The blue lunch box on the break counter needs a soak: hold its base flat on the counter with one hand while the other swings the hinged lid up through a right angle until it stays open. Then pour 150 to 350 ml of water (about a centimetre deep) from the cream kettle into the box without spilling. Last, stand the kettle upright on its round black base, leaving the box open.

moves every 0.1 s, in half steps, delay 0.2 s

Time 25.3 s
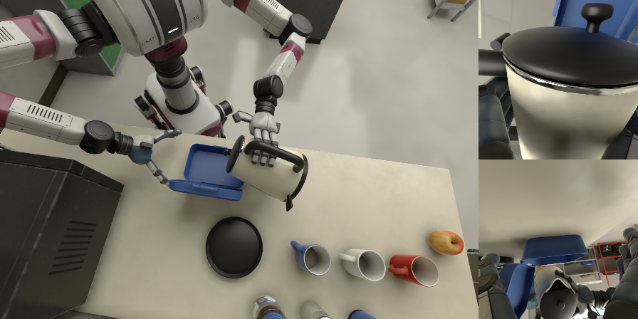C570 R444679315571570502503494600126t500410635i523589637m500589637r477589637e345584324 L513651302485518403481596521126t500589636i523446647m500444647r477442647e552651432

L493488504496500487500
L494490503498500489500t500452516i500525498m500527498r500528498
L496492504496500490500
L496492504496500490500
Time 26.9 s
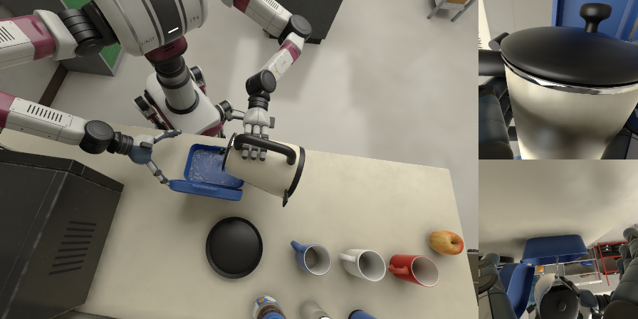C570 R444679315571570502503494600126t500410635i523589637m500589637r477589637e345584324 L509647304488515402500599516126t500587637i523445647m500443646r477440646e552651431

L497492503498500491500
hold
hold
hold
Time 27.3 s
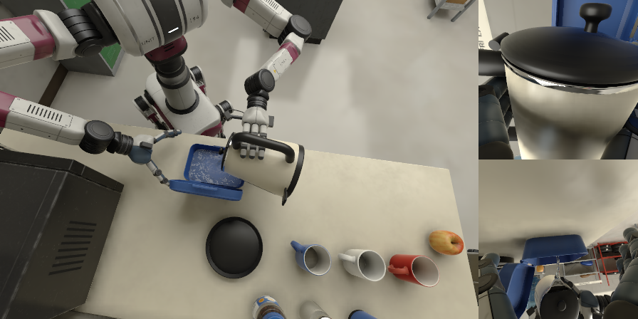C570 R444679316571570502503494600126t500410635i523589637m500589637r477589637e345584324 L509646304489515402503599514126t500587637i523445647m500442646r477440646e551651431

hold
hold
hold
hold
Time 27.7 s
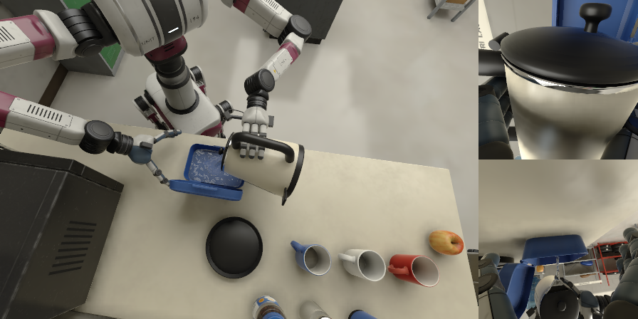C570 R444679316571570502503494600126t500410635i523589637m500589637r477589637e345584324 L509646304489514402504599514126t500587637i523445647m500442646r477440646e551651431

hold
hold
hold
hold
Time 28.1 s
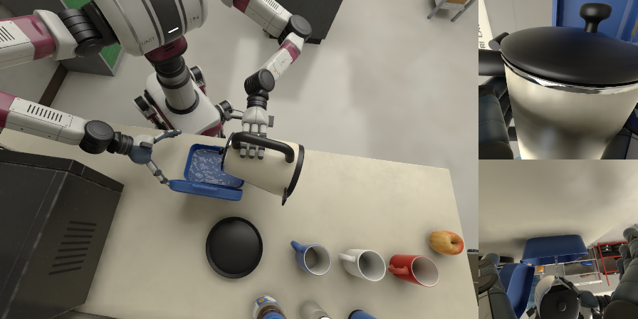C570 R444679316571570502503494600126t500410635i523589637m500589637r477589637e345584324 L509646304489514402504599514126t500587637i523444647m500442646r477440646e551651431

L503500500501500501500
L509504498504500510500
L516510496506500519500
L520514495507500526500
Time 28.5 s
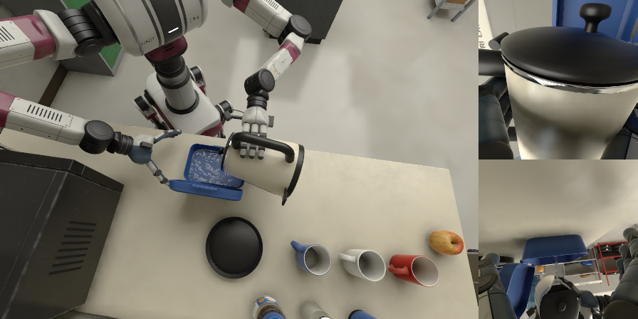C570 R444679316571570502503494600126t500410635i523589637m500589637r477589637e345584324 L509646304488515402502599515126t500587637i523444647m500442646r477440646e551651431

L523510495509500530500
L521500497510500532500
L519488496509500530500
L516480496509500527500
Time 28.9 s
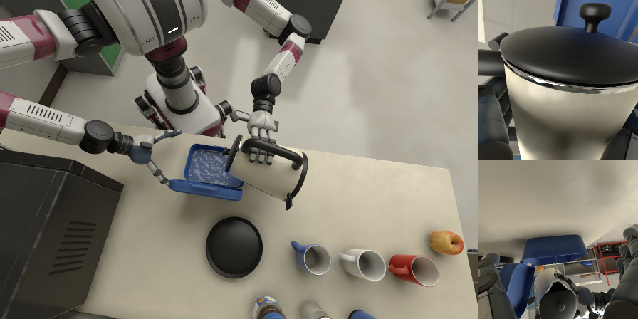C570 R444679315571570502503494600126t500410635i523589637m500589637r477589637e345584324 L513650302484519403478595522126t500587637i523444647m500442646r477440646e552650432

L511478498508500520500
L507482499505500512500
L503488500501500504500
L501492501
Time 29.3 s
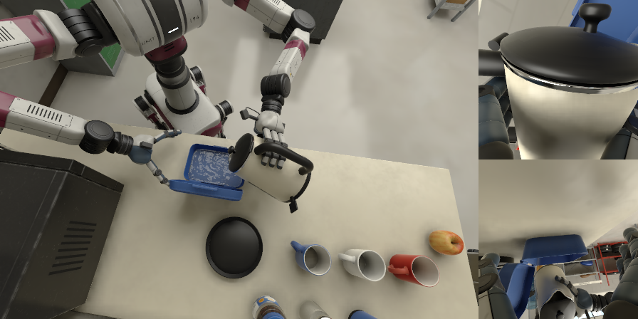C570 R444679316571570502503494600126t500410635i523589637m500589637r477589637e345584324 L516647301480522404459587528126t500587637i523444647m500442646r477440646e554645431

hold
hold
hold
hold
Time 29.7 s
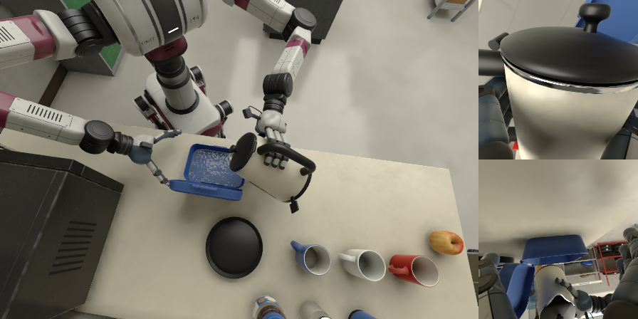C570 R444679316571570502503494600126t500410635i523589637m500589637r477589637e345584324 L517647301480522405457585529126t500587638i523444647m500442646r477440646e554645432

hold
hold
hold
hold
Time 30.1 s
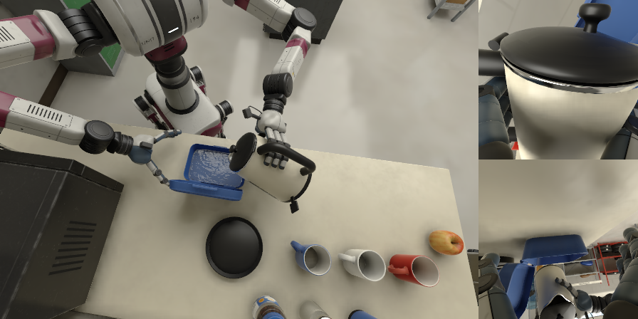C570 R444679316571570502503494600126t500410635i523589637m500589637r477589637e345584324 L517647301480522404457586529126t500587638i523444647m500442646r477440646e554645432

hold
hold
hold
hold
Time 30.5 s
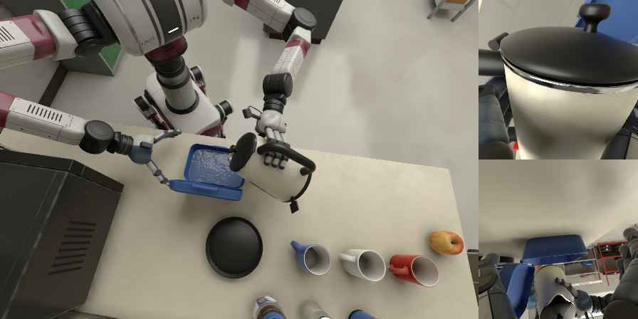C570 R444679316571570502503494600126t500410635i523589637m500589637r477589637e345584324 L517647301480522404457586529126t500587638i523444647m500442646r477440646e554645432

hold
hold
hold
L497498503499502493500
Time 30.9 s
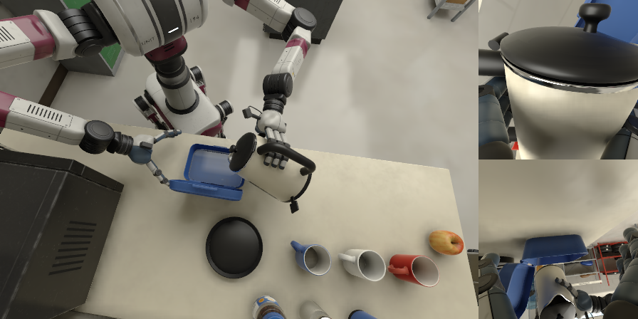C570 R444679316571570502503494600126t500410635i523589637m500589637r477589637e345584324 L517647301480522404457586529126t500587638i523444647m500442646r477440646e554645432

L494502503496502487500
L491508505495502480500
L488510505494502476500
L487508507493500474500
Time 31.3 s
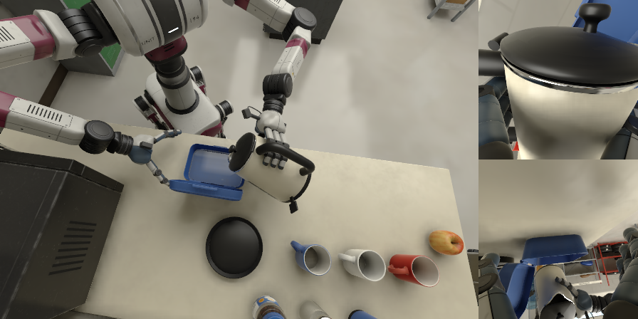C570 R444679316571570502503494600126t500410635i523589637m500589637r477589637e345584324 L516648301480521404461588528126t500586638i523444647m500442646r477440646e554646432

L486506505493500474500
L486502505493500474500
L486494505491500473500
L484486506493500474500
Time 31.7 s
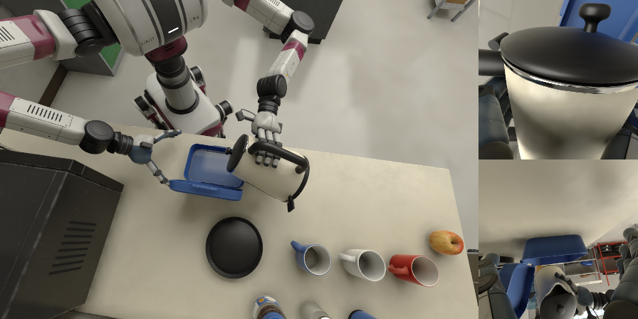C570 R444679316571570502503494600126t500410635i523589637m500589637r477589637e345584324 L514650302482521404474593525126t500587638i523444647m500442646r477440646e553649432

L486482508494500476500
L487482507494500479500
L491488505495500483500
L494490503496500487500
